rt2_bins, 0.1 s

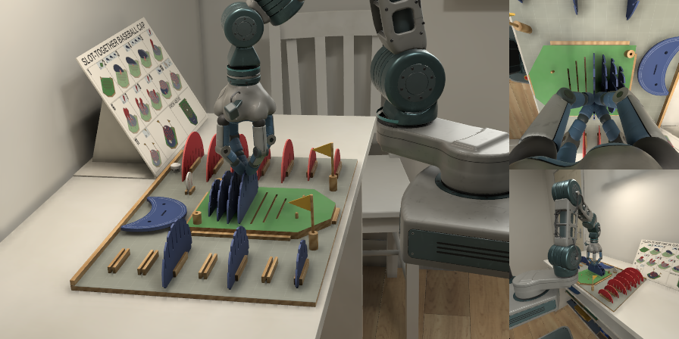R 469 88 869, 2 0 -100, 83 -55 2, 5, tips 0 -12 156, 12 0 156, 0 12 157, -11 0 157. Base. Camera -162 1407 1426, 39 -84 -36, -91 -41 -5

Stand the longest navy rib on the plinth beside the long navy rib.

0 128 128 128 128 128 128 255 128 128 128 128 128 128 128 128 128 128 128 128 128 128 128
